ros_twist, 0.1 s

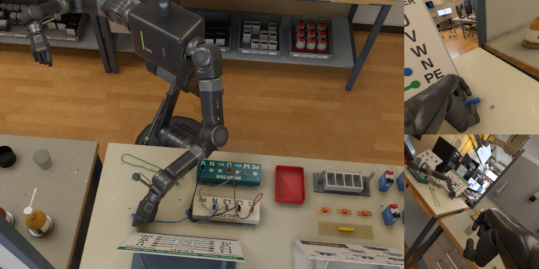R 358 -354 252, 24 35 -91, 52 74 42, 10, tips 18 29 106, 17 65 108, 6 43 74, -10 40 66, -22 39 60. L 621 302 9, 14 -40 -91, -94 -35 1, 10, tips 17 -29 106, 18 -65 108, 6 -44 75, -10 -40 66, -22 -39 60. Base. Camera 1025 894 1716, -44 -30 -85, -57 82 1

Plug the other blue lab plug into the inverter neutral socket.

right_twist: {linear: {x: 0.000, y: 0.000, z: 0.000}, angular: {x: 0.00, y: 0.00, z: 0.00}}
right_gripper: {position: 0.010}
right_thumb: {thumb_x: 0.000, thumb_y: 0.000, thumb_z: 0.000}
right_index: {index_x: 0.000, index_y: 0.000, index_z: 0.000}
right_middle: {middle_x: 0.000, middle_y: 0.000, middle_z: 0.000}
right_ring: {ring_x: 0.000, ring_y: 0.000, ring_z: 0.000}
right_little: {little_x: 0.000, little_y: 0.000, little_z: 0.000}
left_twist: {linear: {x: 0.000, y: 0.001, z: -0.035}, angular: {x: 0.00, y: 0.00, z: 0.00}}
left_gripper: {position: 0.010}
left_thumb: {thumb_x: 0.000, thumb_y: 0.000, thumb_z: 0.000}
left_index: {index_x: 0.000, index_y: 0.000, index_z: 0.000}
left_middle: {middle_x: 0.000, middle_y: 0.000, middle_z: 0.000}
left_ring: {ring_x: 0.000, ring_y: 0.000, ring_z: 0.000}
left_little: {little_x: 0.000, little_y: 0.000, little_z: 0.000}
cmd_vel: {linear: {x: 0.000, y: 0.000}, angular: {z: 0.00}}
